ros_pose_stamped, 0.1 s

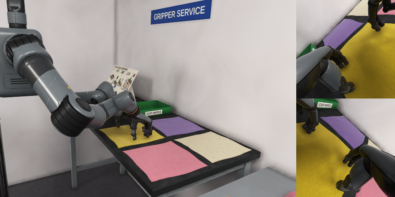R 527 -159 27, 0 2 -100, 98 19 0, 52, tips 17 12 124, 27 81 125, 6 81 124, -13 40 66. L 514 20 23, 0 0 -100, -99 12 0, 52, tips 16 -13 124, 27 -81 125, 6 -81 125, -13 -41 67. Base. Camera 90 -1057 452, 45 86 -24, 89 -45 4
right_pose: {position: {x: 0.5272, y: -0.1587, z: 0.0271}, orientation: {x: -0.638, y: -0.770, z: -0.008, w: 0.008}}
right_gripper: {position: 0.0518}
right_thumb: {thumb_x: 0.0170, thumb_y: 0.0123, thumb_z: 0.1239}
right_index: {index_x: 0.0266, index_y: 0.0806, index_z: 0.1248}
right_middle: {middle_x: 0.0056, middle_y: 0.0806, middle_z: 0.1243}
right_ring: {ring_x: -0.0131, ring_y: 0.0403, ring_z: 0.0665}
left_pose: {position: {x: 0.5144, y: 0.0203, z: 0.0225}, orientation: {x: -0.662, y: 0.749, z: 0.000, w: 0.001}}
left_gripper: {position: 0.0521}
left_thumb: {thumb_x: 0.0164, thumb_y: -0.0126, thumb_z: 0.1235}
left_index: {index_x: 0.0267, index_y: -0.0811, index_z: 0.1249}
left_middle: {middle_x: 0.0056, middle_y: -0.0813, middle_z: 0.1248}
left_ring: {ring_x: -0.0131, ring_y: -0.0405, ring_z: 0.0665}
base: {forward: 0.0000, left: 0.0000, turn_left: 0.000}

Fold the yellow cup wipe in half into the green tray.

right_pose: {position: {x: 0.5271, y: -0.1585, z: 0.0225}, orientation: {x: -0.638, y: -0.770, z: -0.008, w: 0.008}}
right_gripper: {position: 0.0519}
right_thumb: {thumb_x: 0.0171, thumb_y: 0.0121, thumb_z: 0.1239}
right_index: {index_x: 0.0263, index_y: 0.0805, index_z: 0.1249}
right_middle: {middle_x: 0.0056, middle_y: 0.0808, middle_z: 0.1247}
right_ring: {ring_x: -0.0131, ring_y: 0.0402, ring_z: 0.0658}
left_pose: {position: {x: 0.5145, y: 0.0202, z: 0.0186}, orientation: {x: -0.663, y: 0.749, z: 0.000, w: 0.001}}
left_thumb: {thumb_x: 0.0165, thumb_y: -0.0123, thumb_z: 0.1236}
left_index: {index_x: 0.0266, index_y: -0.0809, index_z: 0.1242}
left_middle: {middle_x: 0.0056, middle_y: -0.0811, middle_z: 0.1241}
left_ring: {ring_x: -0.0133, ring_y: -0.0405, ring_z: 0.0666}
